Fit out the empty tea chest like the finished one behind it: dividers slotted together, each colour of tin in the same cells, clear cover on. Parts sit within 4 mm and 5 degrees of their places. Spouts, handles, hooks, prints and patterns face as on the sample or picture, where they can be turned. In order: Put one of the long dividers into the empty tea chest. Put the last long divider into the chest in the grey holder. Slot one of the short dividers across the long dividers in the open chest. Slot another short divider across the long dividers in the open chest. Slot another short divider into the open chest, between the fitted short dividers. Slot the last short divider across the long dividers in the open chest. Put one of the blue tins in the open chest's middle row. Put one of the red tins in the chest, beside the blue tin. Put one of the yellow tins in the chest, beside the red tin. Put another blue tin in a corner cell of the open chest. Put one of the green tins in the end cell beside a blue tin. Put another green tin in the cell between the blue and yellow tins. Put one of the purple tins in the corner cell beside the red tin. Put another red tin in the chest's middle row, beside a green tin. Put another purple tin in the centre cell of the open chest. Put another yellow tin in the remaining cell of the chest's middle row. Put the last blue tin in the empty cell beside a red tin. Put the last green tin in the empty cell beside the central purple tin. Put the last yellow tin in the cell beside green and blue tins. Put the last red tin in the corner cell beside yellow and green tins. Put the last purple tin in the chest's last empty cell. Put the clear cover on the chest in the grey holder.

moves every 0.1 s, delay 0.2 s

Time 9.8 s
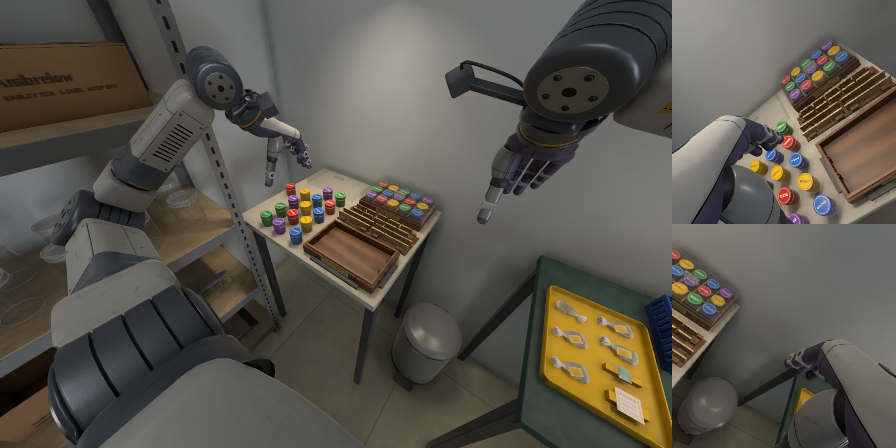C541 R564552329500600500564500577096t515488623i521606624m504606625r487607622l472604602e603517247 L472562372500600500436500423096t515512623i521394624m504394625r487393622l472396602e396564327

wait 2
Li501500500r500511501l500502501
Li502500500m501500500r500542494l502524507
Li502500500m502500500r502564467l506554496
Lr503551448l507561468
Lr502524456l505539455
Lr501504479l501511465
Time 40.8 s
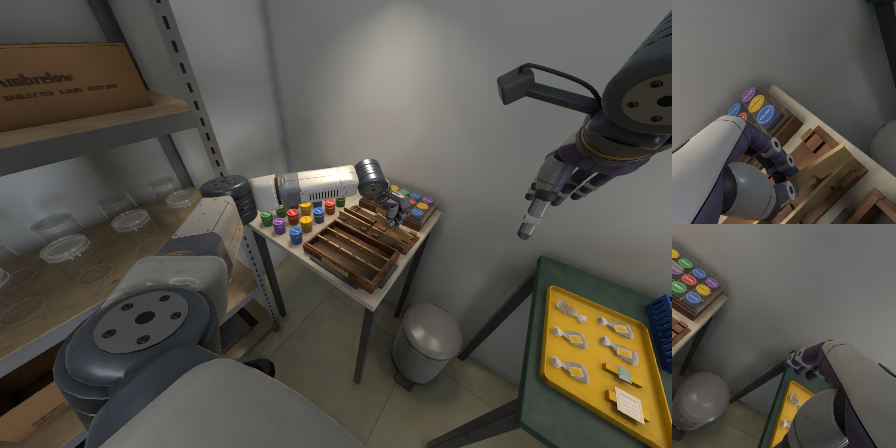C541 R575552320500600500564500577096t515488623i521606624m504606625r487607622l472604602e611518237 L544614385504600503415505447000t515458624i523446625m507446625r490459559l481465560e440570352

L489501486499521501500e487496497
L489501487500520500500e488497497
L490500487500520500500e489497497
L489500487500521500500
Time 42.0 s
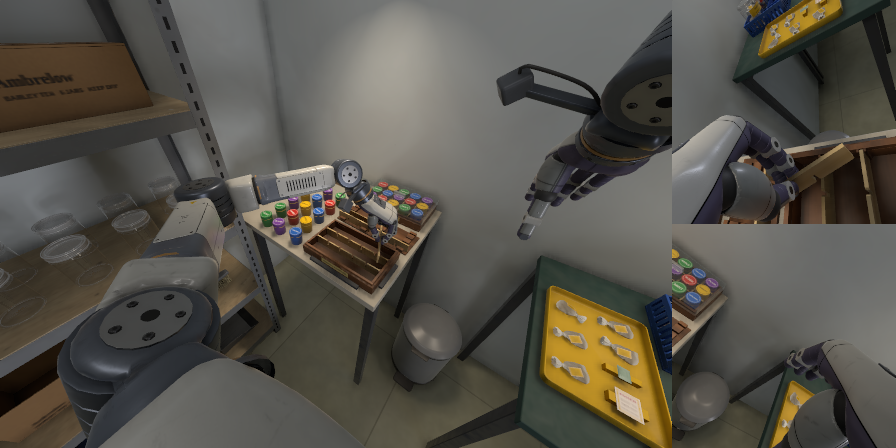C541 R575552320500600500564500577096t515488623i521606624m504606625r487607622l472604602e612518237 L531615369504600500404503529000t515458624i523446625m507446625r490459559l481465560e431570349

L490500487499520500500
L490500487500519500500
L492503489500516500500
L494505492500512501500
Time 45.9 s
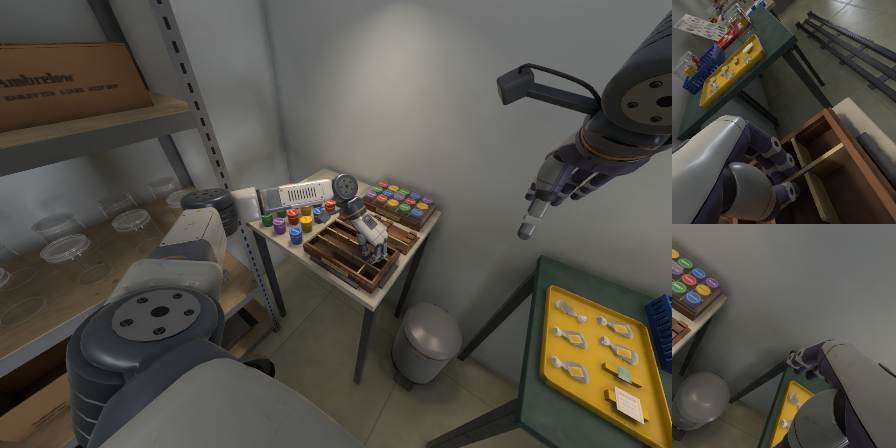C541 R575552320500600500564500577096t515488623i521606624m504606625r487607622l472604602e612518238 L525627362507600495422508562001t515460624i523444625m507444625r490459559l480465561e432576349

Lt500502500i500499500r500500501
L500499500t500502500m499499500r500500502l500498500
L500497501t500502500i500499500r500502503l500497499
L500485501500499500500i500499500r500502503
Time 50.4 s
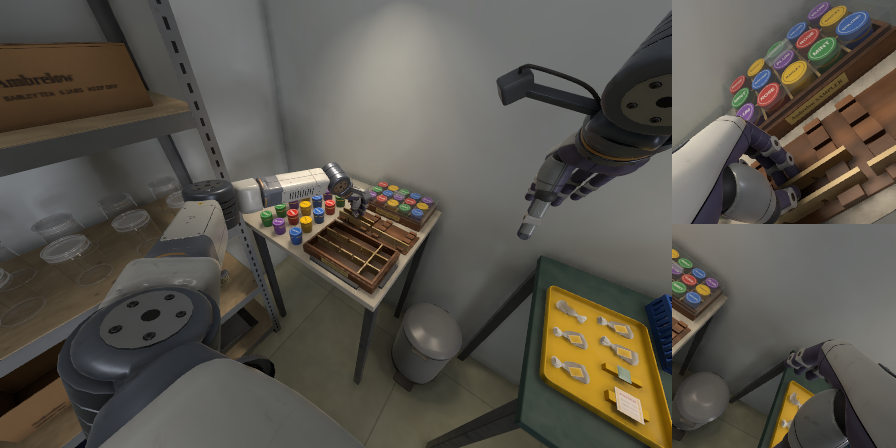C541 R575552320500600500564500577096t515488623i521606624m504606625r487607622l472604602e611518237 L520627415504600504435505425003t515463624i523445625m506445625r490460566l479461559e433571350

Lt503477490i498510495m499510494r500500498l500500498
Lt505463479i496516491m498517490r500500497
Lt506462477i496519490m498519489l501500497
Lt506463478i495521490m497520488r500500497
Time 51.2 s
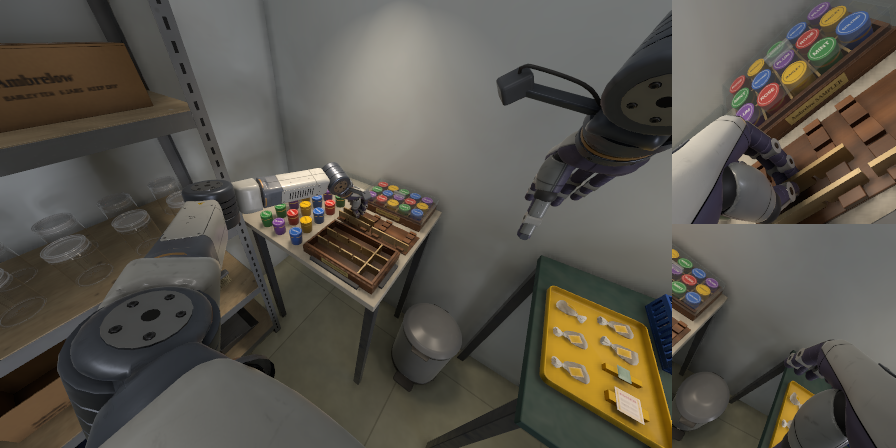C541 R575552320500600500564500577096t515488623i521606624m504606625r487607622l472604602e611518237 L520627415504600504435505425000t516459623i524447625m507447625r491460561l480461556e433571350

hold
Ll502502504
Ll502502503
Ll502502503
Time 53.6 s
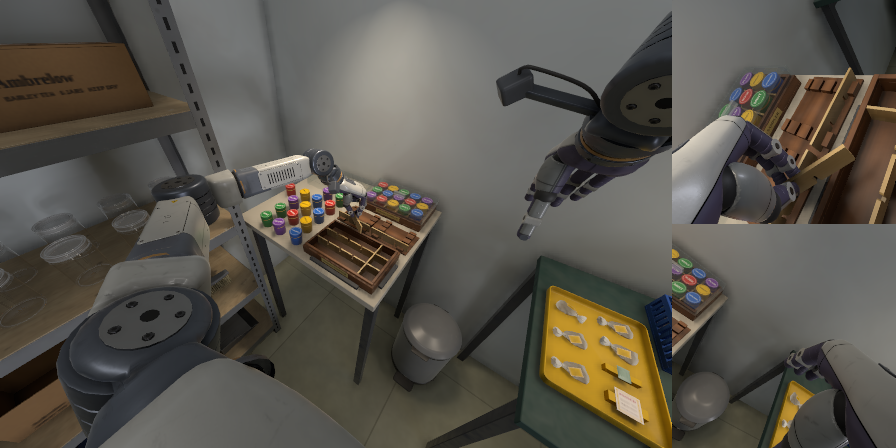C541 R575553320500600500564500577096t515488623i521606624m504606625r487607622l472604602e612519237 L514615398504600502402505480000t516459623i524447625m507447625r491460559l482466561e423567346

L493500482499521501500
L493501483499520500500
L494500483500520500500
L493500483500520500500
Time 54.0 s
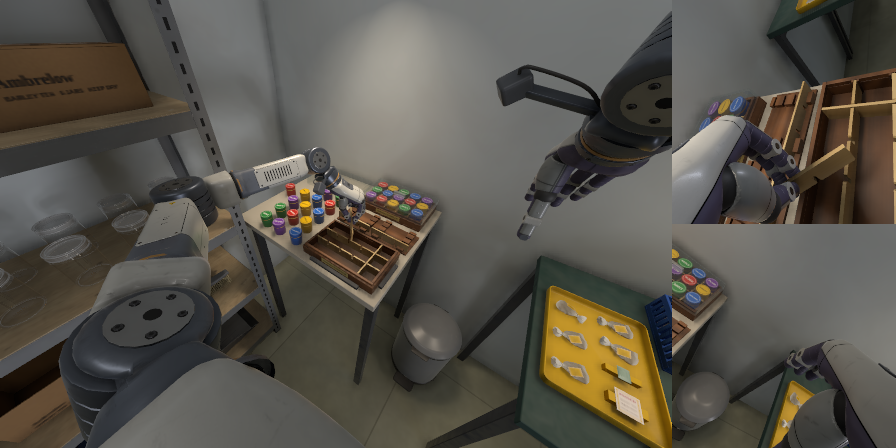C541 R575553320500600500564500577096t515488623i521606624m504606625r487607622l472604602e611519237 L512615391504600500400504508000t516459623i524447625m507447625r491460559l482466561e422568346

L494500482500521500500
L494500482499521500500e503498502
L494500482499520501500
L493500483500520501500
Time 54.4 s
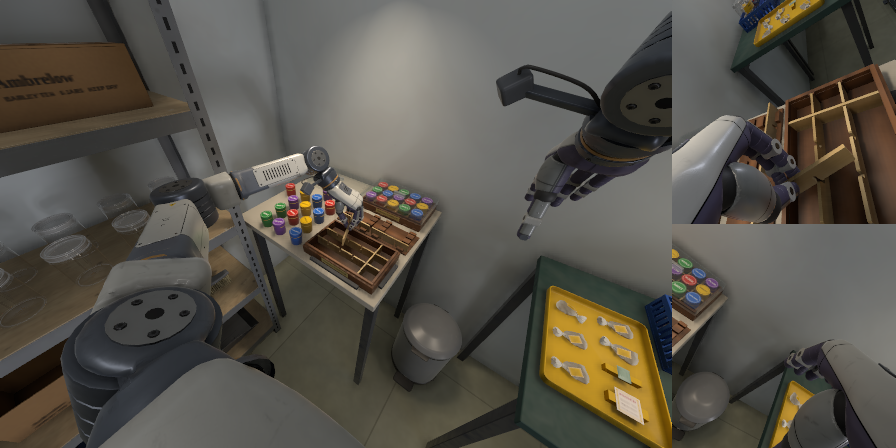C541 R575552320500600500564500577096t515488623i521606624m504606625r487607622l472604602e612518237 L509615384504600499407504536000t516459623i524447625m507447625r491460559l482466561e423568346

L494501484500519500500
L495503487499516500500
L497505490499511500500
L498505495500506501500
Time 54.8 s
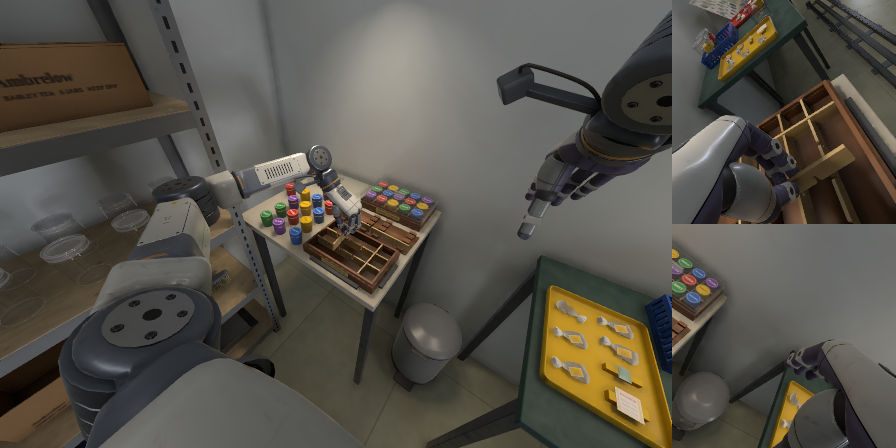C541 R575552320500600500564500577096t515488623i521606624m504606625r487607622l472604602e611518237 L507615378503600498419503558000t516459623i524447625m507447625r491460559l482466561e424568347

hold
hold
hold
L500502500498500497500
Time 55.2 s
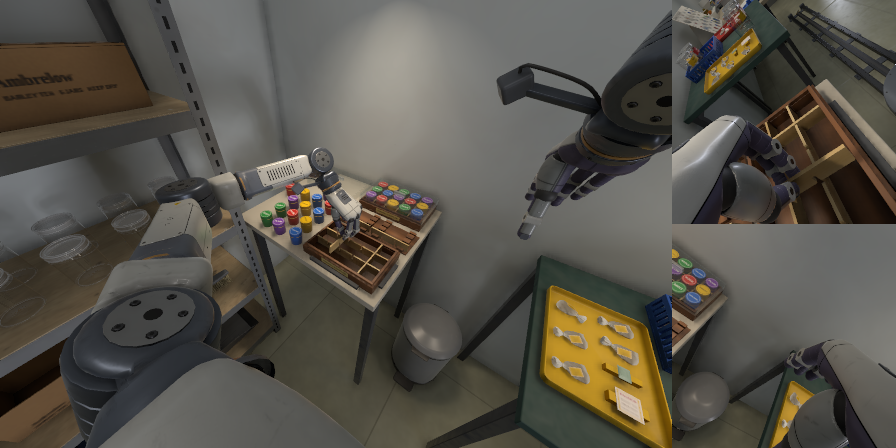C541 R575552320500600500564500577096t515488623i521606624m504606625r487607622l472604602e611518237 L506616377502600498422503562000t516459623i524447625m507447625r491460559l482466561e424568347

L499504500497500495500
L498505501497500495500
L498504501497500495500
hold
hold
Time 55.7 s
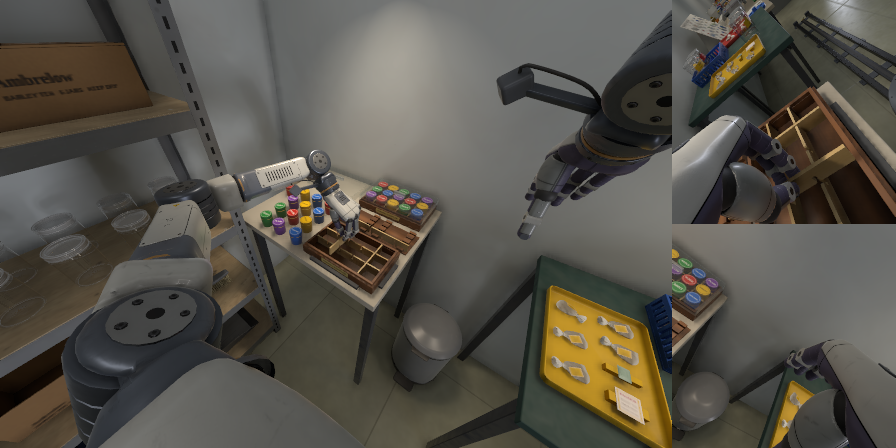C541 R575552320500600500564500577096t515488623i521606624m504606625r487607622l472604602e611518237 L506618377508600495422509562000t516459623i524447625m507447625r491460559l482466561e423570346

hold
L501505500
L501510499
L501513499500500501500
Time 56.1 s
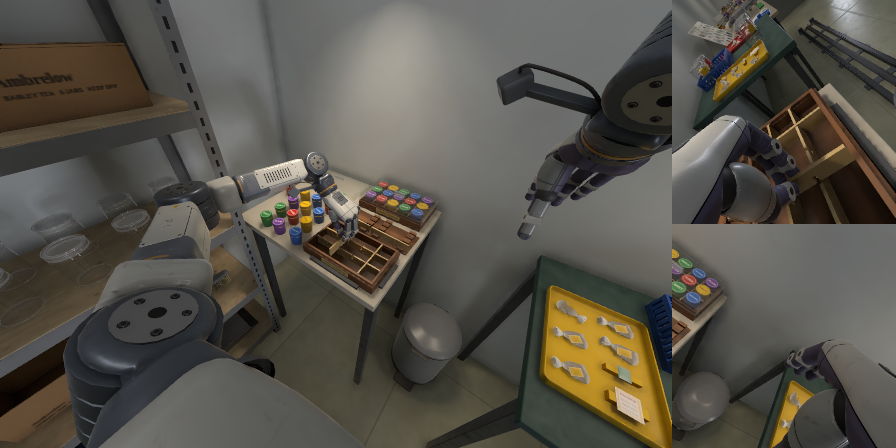C541 R575552320500600500564500577096t515488623i521606624m504606625r487607622l472604602e611518237 L506618377510599493422512562000t516459623i524447625m507447625r491460559l482466561e423570346

L500512500
L499512499
L499512499
L499510499
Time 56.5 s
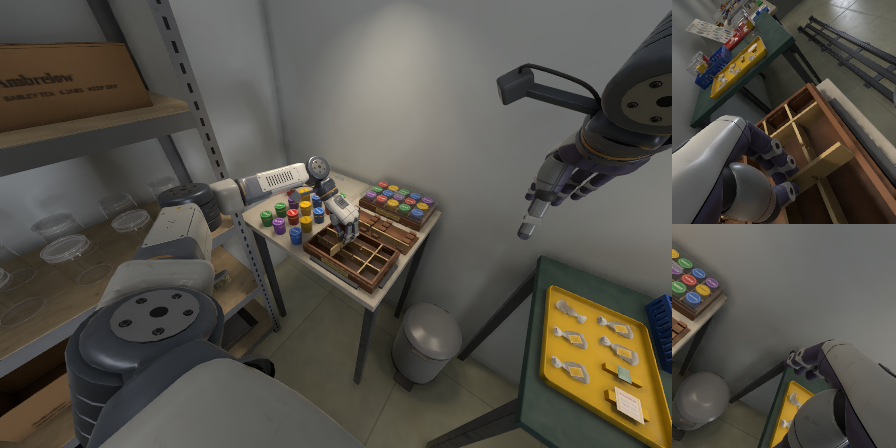C541 R575552320500600500564500577096t515488623i521606624m504606625r487607622l472604602e611518238 L506622377509599494422511562000t515459623i524447625m506447625r491460559l482466561e424571346

hold
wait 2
L499505499
L499503499
L500501499500500500500
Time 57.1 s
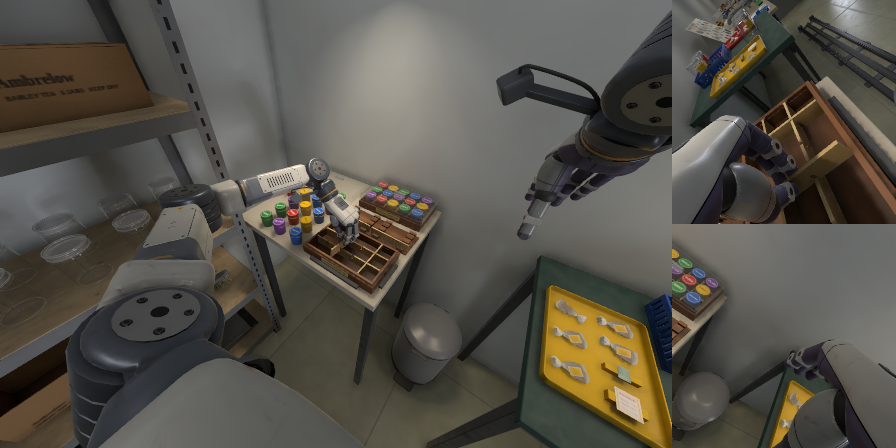C540 R575552320500600500564500577096t515488623i521606624m504606625r487607622l472604602e612518238 L507622377509599494422511562000t515459623i524447625m506447625r491460559l482466561e424572347

L499500499501500498500
L499501499504500496500
L498501498506500494500
L498501498507500494500
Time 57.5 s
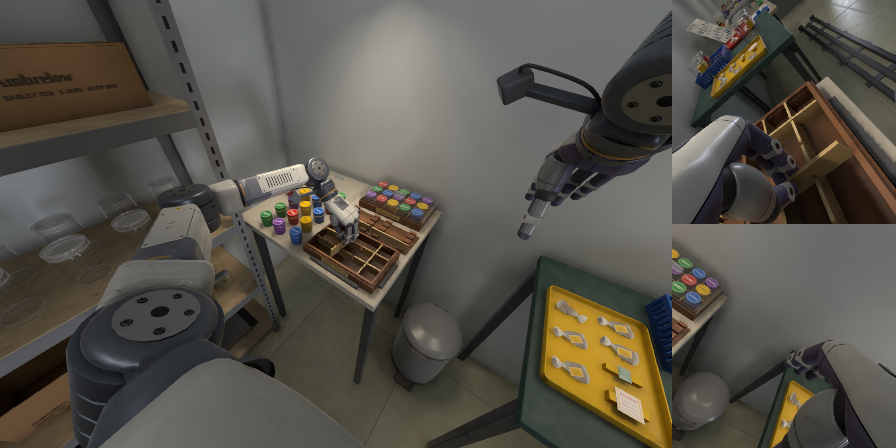C541 R575552320500600500564500577096t515488623i521606624m504606625r487607622l472604602e611518237 L506622377511599496422512562000t515459623i524447625m506446625r491460559l482466561e423571345

L498501498506500495500
hold
L499501500501500498500
hold
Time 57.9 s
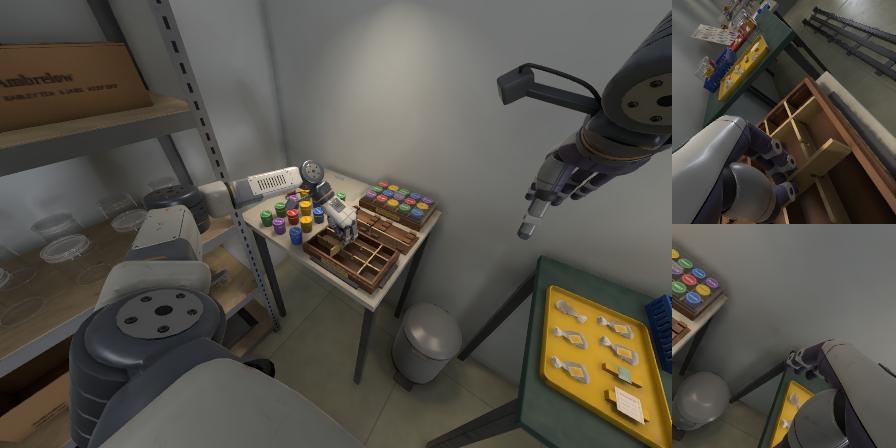C541 R575552320500600500564500577096t515488623i521606624m504606625r487607622l472604602e611518237 L506622376518598503423512562000t515459623i524447625m506446625r491460559l482466561e418570343

hold
L499501499504500497500
L499501498508499494500
L499502498509499493500
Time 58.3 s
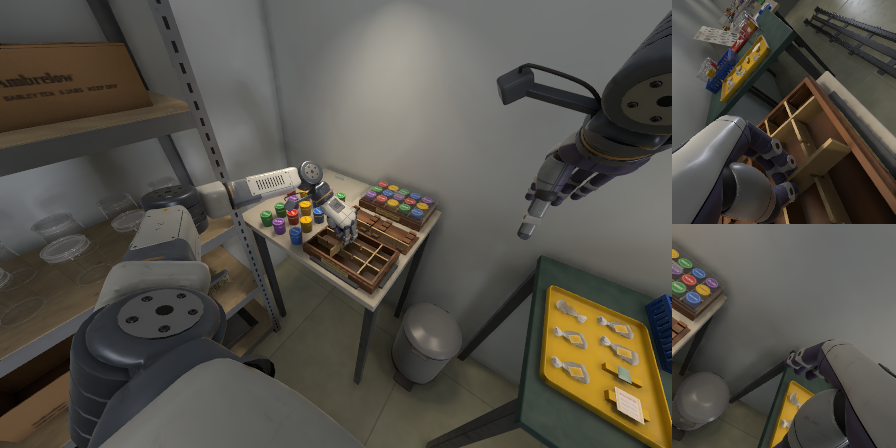C541 R575552320500600500564500577096t515488623i521606624m504606625r487607622l472604602e611518237 L506622376519598504423513562000t515459623i524447625m506446625r491460559l482466561e417570343

L499503499507500494500
L499506500
L500509500
L500510500
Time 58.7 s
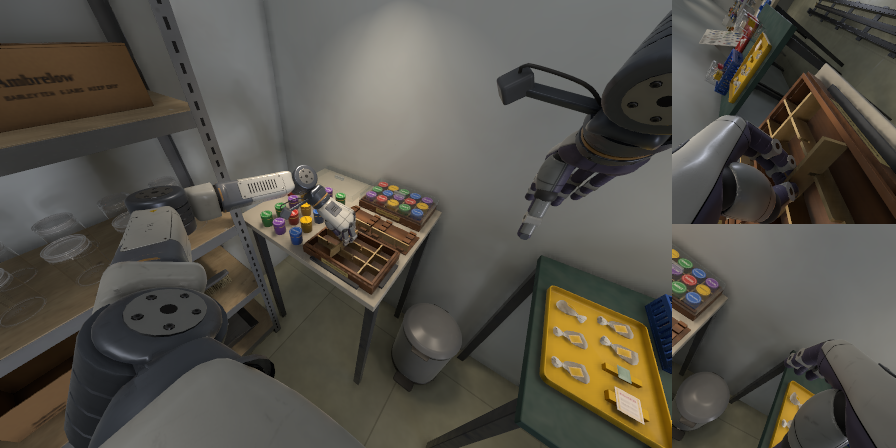C541 R575552320500600500564500577096t515488623i521606624m504606625r487607622l472604602e612518238 L506622376527595513424513563000t515459623i524447625m506446626r491460559l482466561e413569341

L500509500500500500500
hold
hold
hold
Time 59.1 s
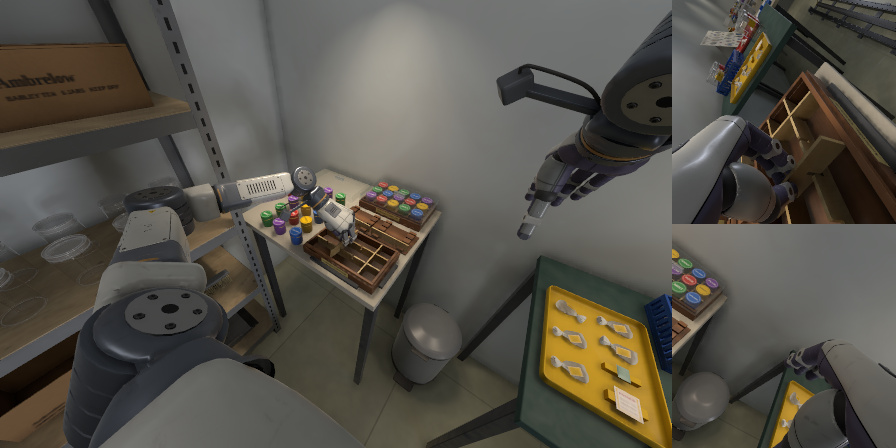C540 R575552320500600500564500577096t515488623i521606624m504606625r487607622l472604602e612518238 L506623376527595514423513563000t514459623i524447625m506446626r491460559l482466561e413569341

L500500500
L500496500
L501494500
L500494500501500498500
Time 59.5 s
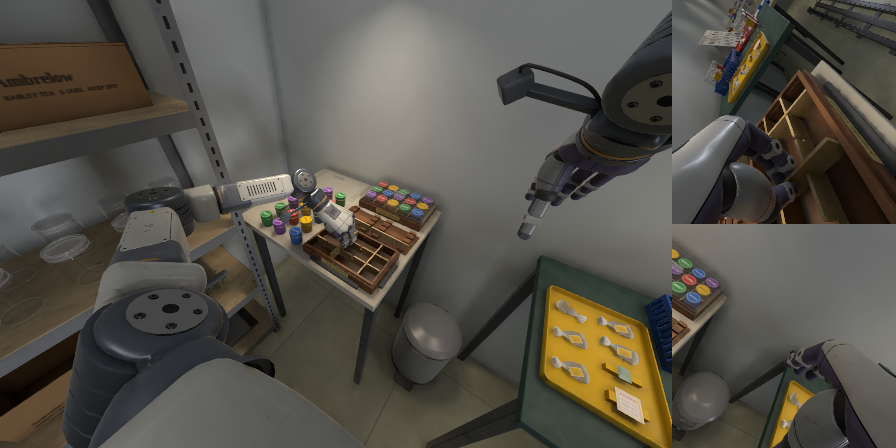C541 R575552320500600500564500577096t515488623i521606624m504606625r487607622l472604602e611518237 L506624376527595513424513563000t515459623i524447626m506446626r491460559l482466561e412569340

L500495500504499496500
L498497499506499495500
L499498499506499494500
L499499500505499494500
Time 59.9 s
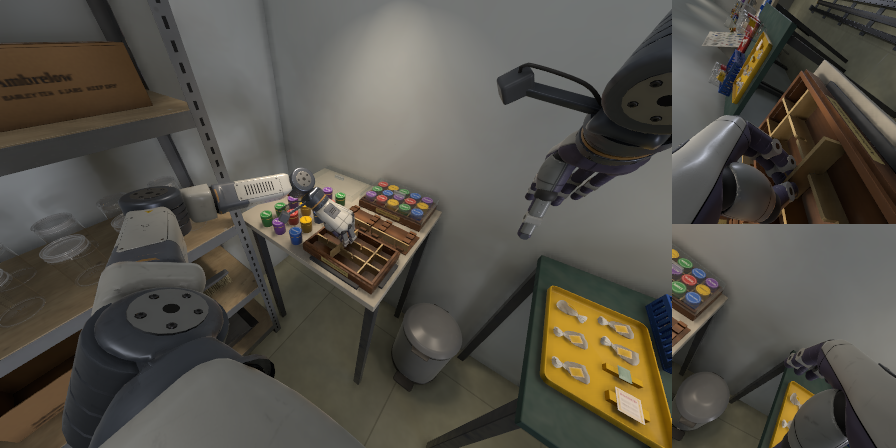C541 R575552320500600500564500577096t515488623i521606624m504606625r487607622l472604602e611518237 L506623376530594518424513563000t515459623i525447626m507446626r491460559l482466561e410568339

hold
hold
hold
hold
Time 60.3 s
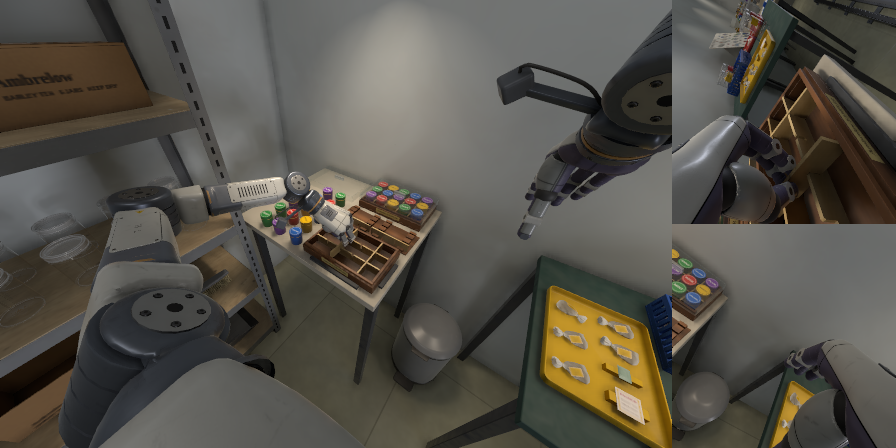C541 R575552320500600500564500577096t515488623i521606624m504606625r487607622l472604602e611518237 L506623376535591522424514563000t515459623i525447625m507446626r491460559l482466561e408567337

L500498499501500498500
L500498499502500496500
hold
hold
hold
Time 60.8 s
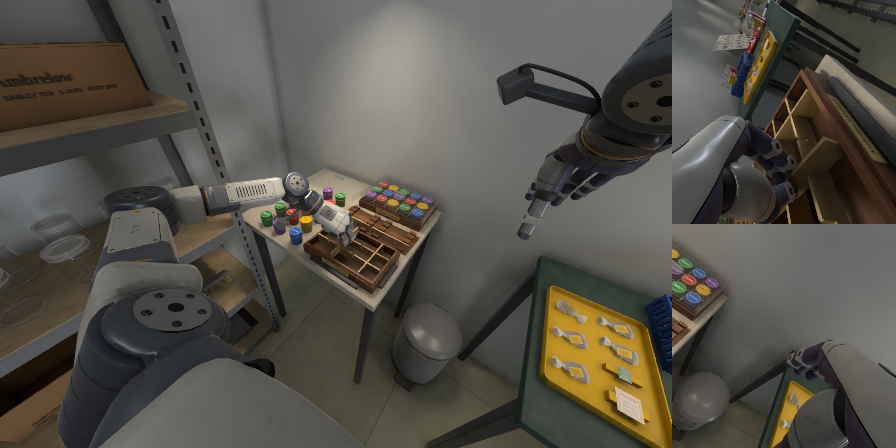C541 R575552320500600500564500577096t515488623i521606624m504606625r487607622l472604602e612518237 L506622376538590523424516563000t514459623i525447625m507446626r491460559l482466561e407567337

hold
hold
L499499500497500500500
L499498501494500500500
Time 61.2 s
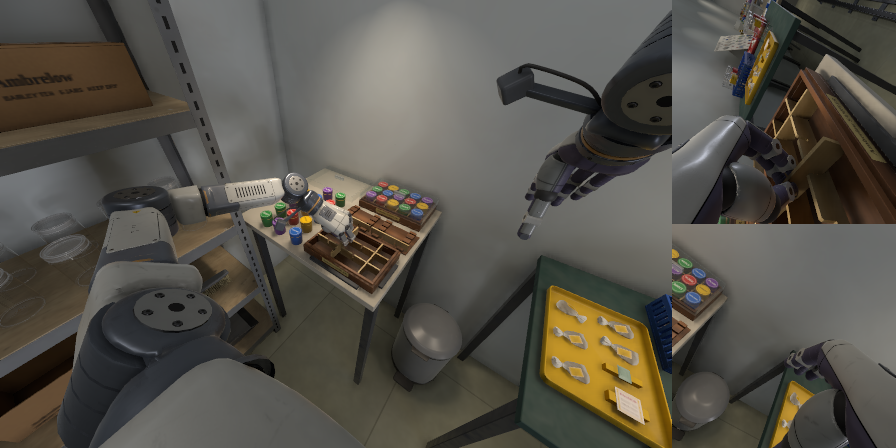C541 R575552320500600500564500577096t515488623i521606624m504606625r487607622l472604602e611518237 L506622376538589523424516563000t514459623i525447625m507446626r491460559l482466561e407567336

hold
hold
hold
L499502501
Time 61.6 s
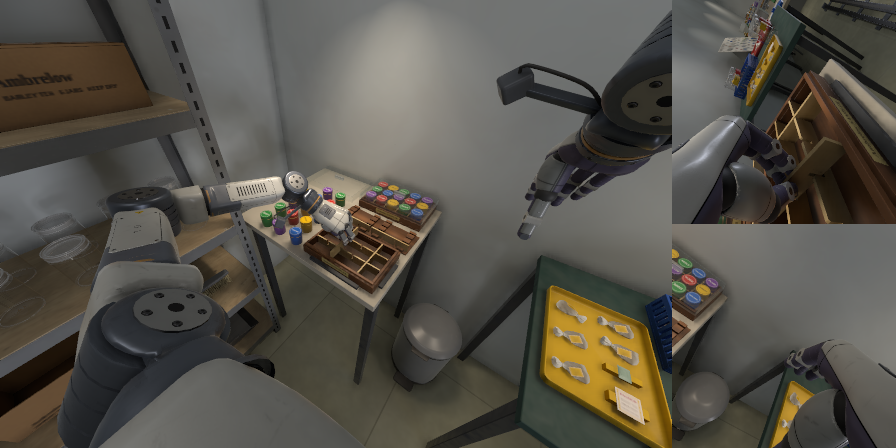C541 R575552320500600500564500577096t515488623i521606624m504606625r487607622l472604602e611518237 L506622376538591518424519562000t514459623i525447625m507446626r491460559l482466561e408568337

L499504501500499501500
L499507501
L499507501
L499506500
hold
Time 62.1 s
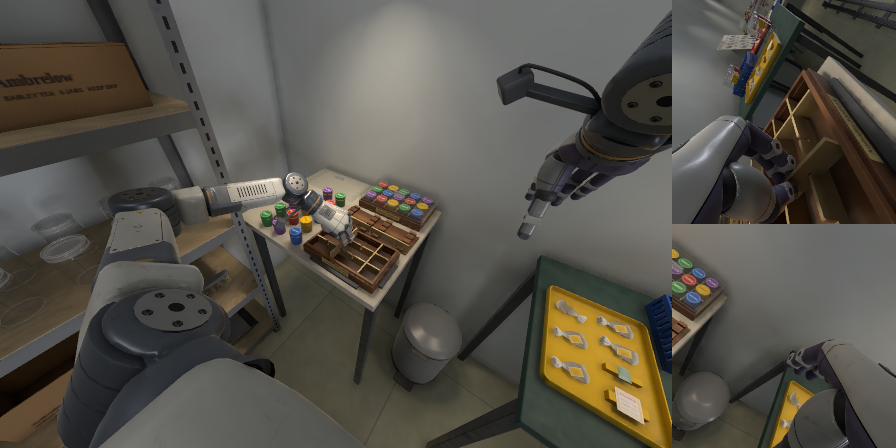C541 R575552320500600500564500577096t515488623i521606624m504606625r487607622l472604602e611518238 L506624377537591519424519562000t514459623i525447625m507446626r491460559l482466561e408568337

hold
L499506500
L499509500e501499501
L499511500
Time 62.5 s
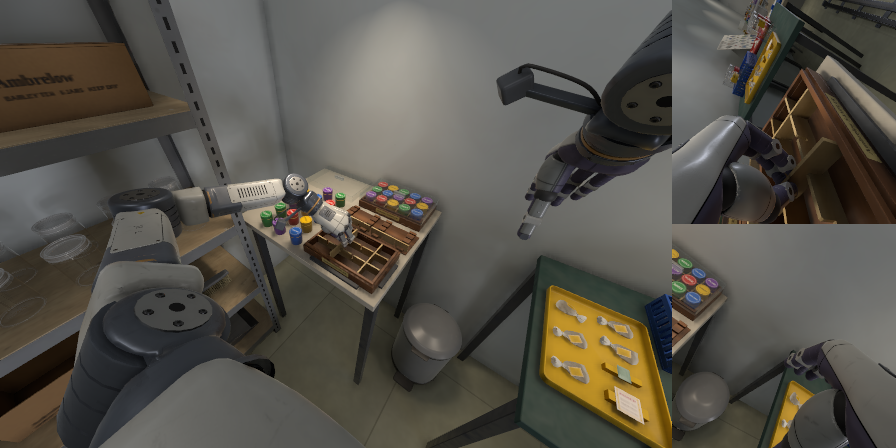C541 R575552320500600500564500577096t515488623i521606624m504606625r487607622l472604602e611518238 L506624377537591519424519562000t514458623i524447625m507446626r491460559l482466561e408568337

L499512500
L499507501
hold
hold
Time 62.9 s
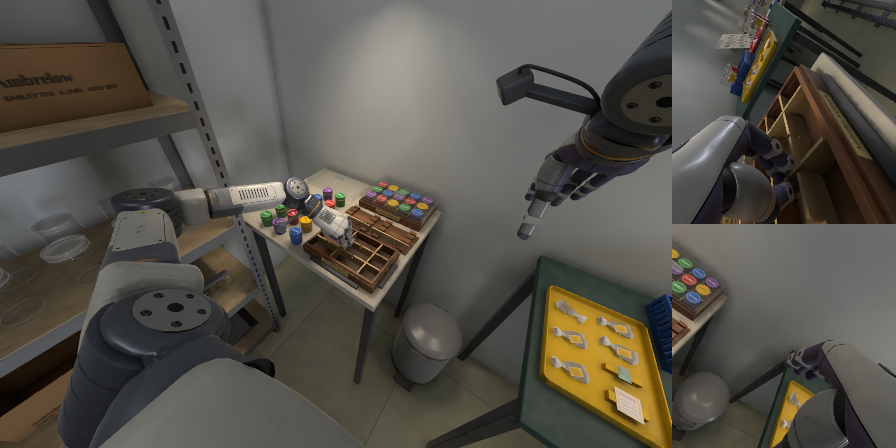C541 R575552320500600500564500577096t515488623i521606624m504606625r487607622l472604602e611518237 L506627377537591519424519562000t514458623i524447626m506446626r491460559l482466561e409568337

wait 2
Lt503480491i497511495m499511494l500500501
Lt500501500i500501500m500501500l500499500
Lt500502500i500498500m500498500l501500500
Lt500504500i500496500m500496500l501500500
Lt500505500i500494499m500495499r500500502l500499500
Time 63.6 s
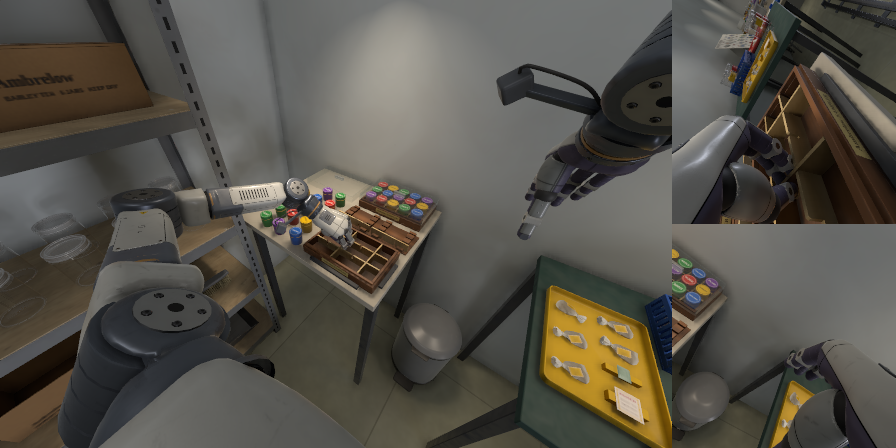C541 R575552320500600500564500577096t515488623i521606624m504606625r487607622l472604602e611518238 L505627377537591519424519562000t514460623i525446626m507444626r491460559l481465561e409568338

L500501500t501506501r500500503l499498499
Lt501503501i499495500r499500504l499498500
Lm499500500r499500504l499497498
L501492500
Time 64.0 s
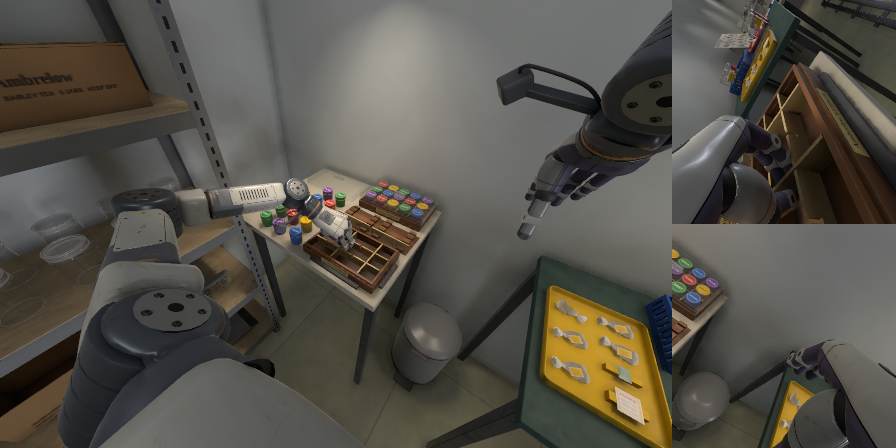C541 R575552320500600500564500577096t515488623i521606624m504606625r487607622l472604602e611518237 L505628377537591519423518562011t514466624i525441625m507440626r491460561l480464561e409568337

L501477501500499500500i500501500m500501500r500500502
L505471502499495500500i500502500r500500502l500499500
L512478502496488501500
L517489503495482501500
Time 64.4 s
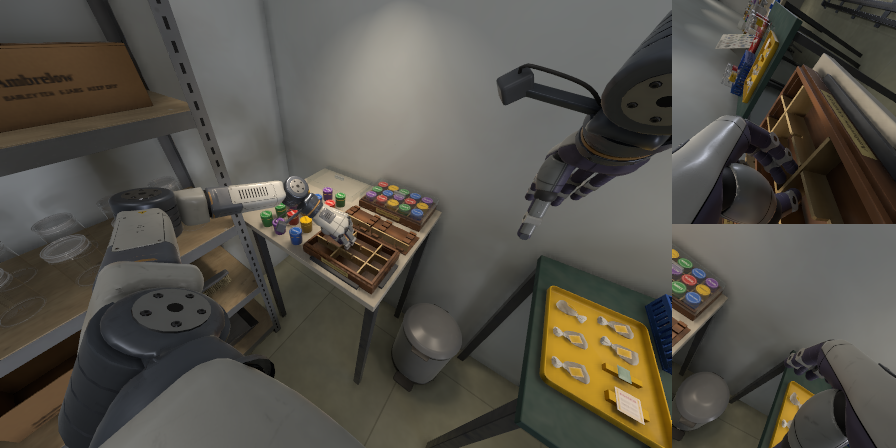C541 R575552320500600500564500577096t515488623i521606624m504606625r487607622l472604602e611518237 L506622377537591519423518561011t515466624i524439625m506440626r490460565l479462559e408567337

L520496504494480501500
L519499504494480501500
L520499504494479501500
L519499504494479502500
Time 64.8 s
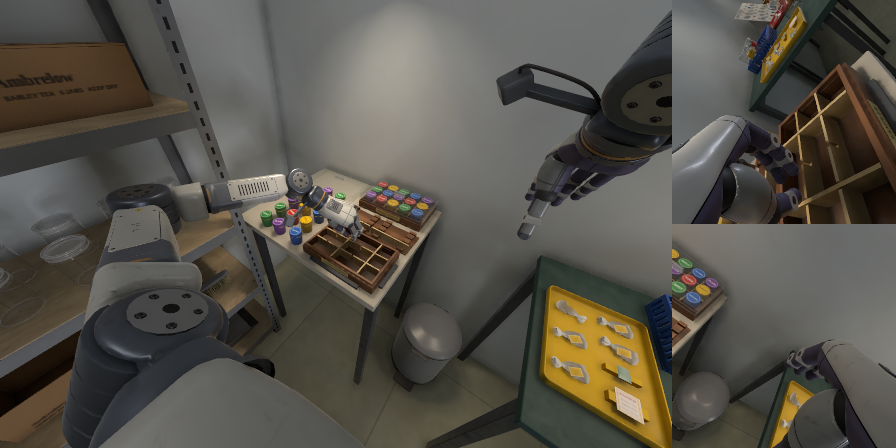C541 R575552320500600500564500577096t515488623i521606624m504606625r487607622l472604602e611518237 L512618378531593521411521540011t515466624i524440625m507440626r490460566l479461560e409567338

L520499504494479502500
L519500504494480501500
L519500504494480501500
L519499505494479501500e514499509
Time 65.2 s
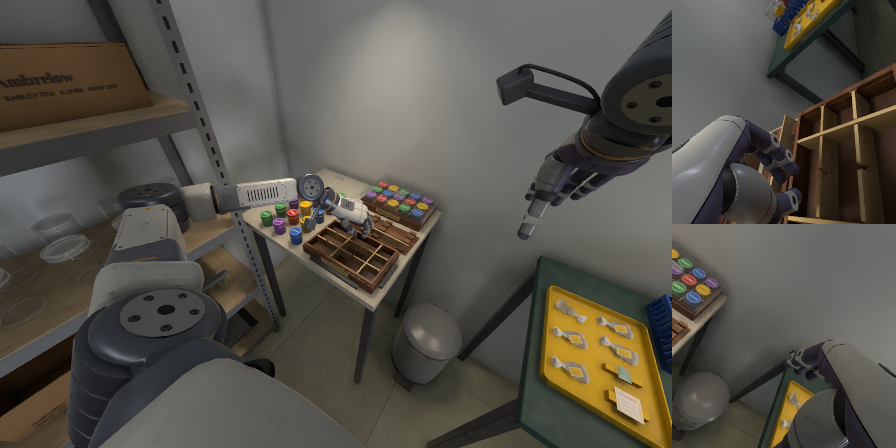C541 R575552320500600500564500577096t515488623i521606624m504606625r487607622l472604602e611518238 L519618380523595520403520512011t515466624i524440625m507440626r490460566l479461560e413568341

L520499504494479501500
L519499505494479501500
L519500504494479502500
L519500505494479502500
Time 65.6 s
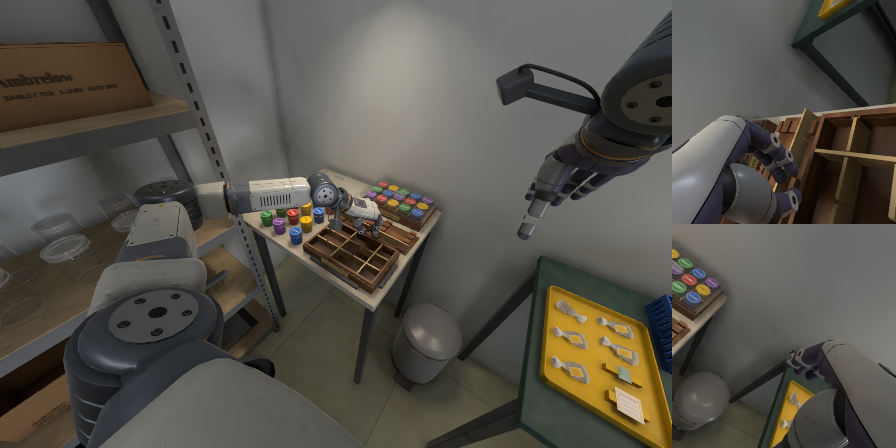C541 R575552320500600500564500577096t515488623i521606624m504606625r487607622l472604602e611518237 L527618382516597518403519484011t515466624i524440625m507440626r490460566l479461560e419568344

L520500505494479501500
L519500505494479501500
L519500505494479502500
L519499505494479502500
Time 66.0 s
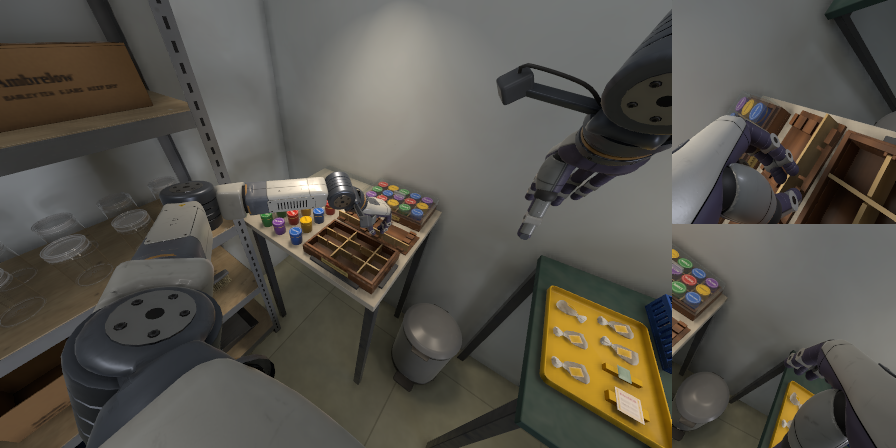C541 R575552320500600500564500577096t515488623i521606624m504606625r487607622l472604602e611518237 L534618383510599513411514456011t515466624i524440625m507440626r490460566l479461560e428571348

L519500505494480501500
L516503504495482501500
L513509503496486501500
L508510502498491501500
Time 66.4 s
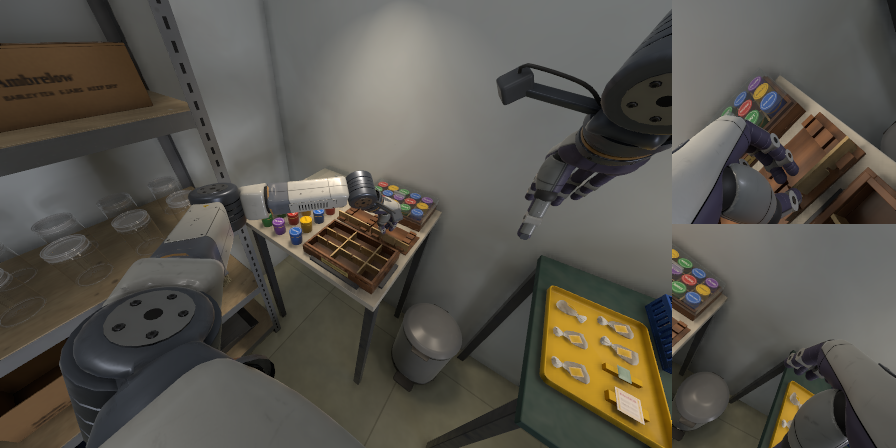C541 R575552320500600500564500577096t515488623i521606624m504606625r487607622l472604602e611518237 L541618385505600506427508432011t515466624i524440625m507440626r490460566l479461560e440574351

L504507501499496501500
hold
hold
hold
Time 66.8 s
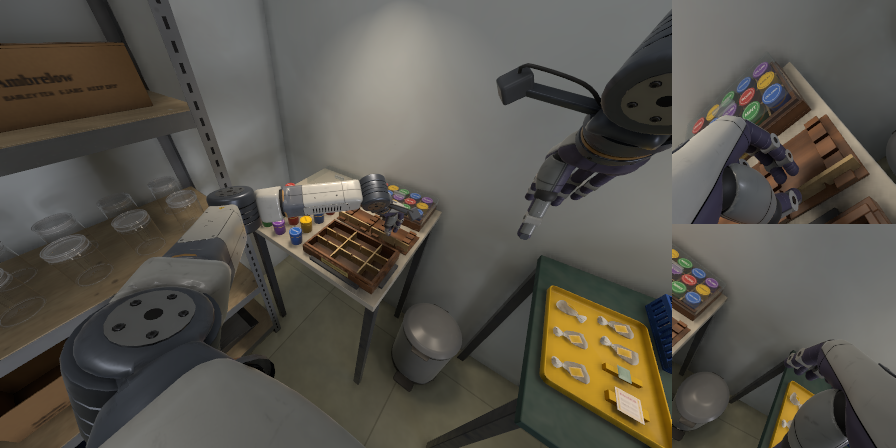C541 R575552320500600500564500577096t515488623i521606624m504606625r487607622l472604602e611518237 L544621386503600504435505424011t515466624i524440625m507440626r490460566l479461560e444576352

L499506499
L499512499
L499516499
L500514499
L500509499
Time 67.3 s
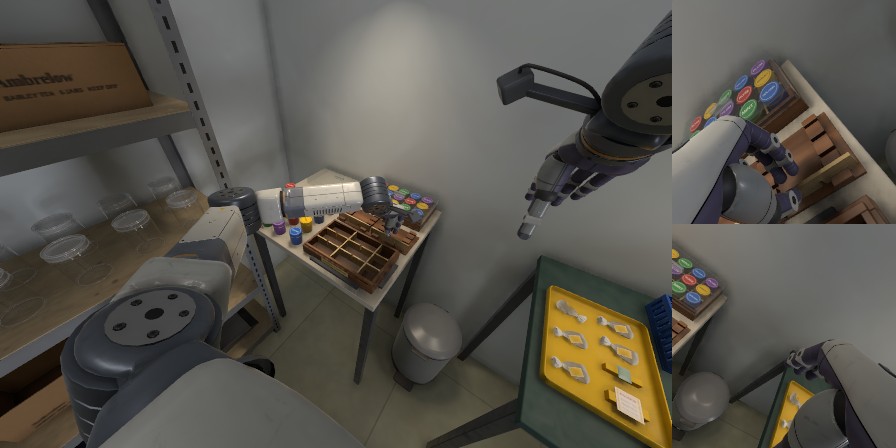C541 R575552320500600500564500577096t515488623i521606624m504606625r487607622l472604602e611518237 L544624385503600504435505424011t515466624i524440625m507440626r490460566l479461560e444577351

hold
hold
hold
Lt500496500i500505500m500506500
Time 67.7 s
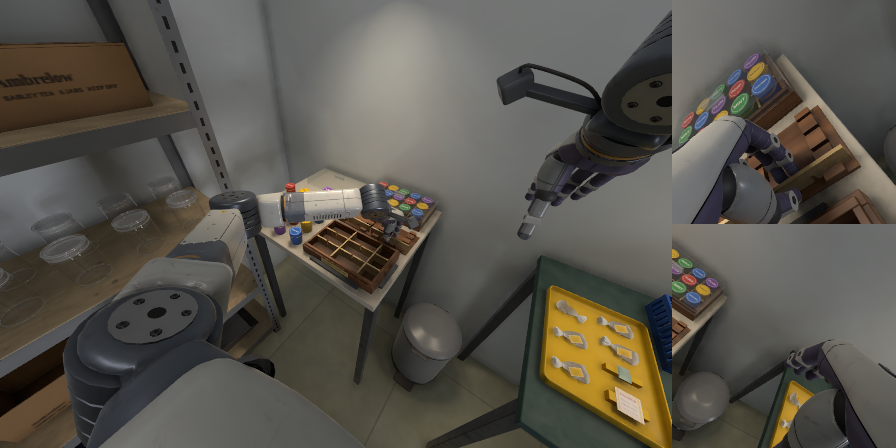C541 R575552320500600500564500577096t515488623i521606624m504606625r487607622l472604602e611518237 L544627385503600504435505424011t515466624i524440625m507440626r490460566l479461560e444578351

hold
Lt500496500i500505500m500506500
Lt500496500i500505500m500505499
Lt500499500i500502500m500502499
Lt502484494i498507497m499508496r500500499l500499499
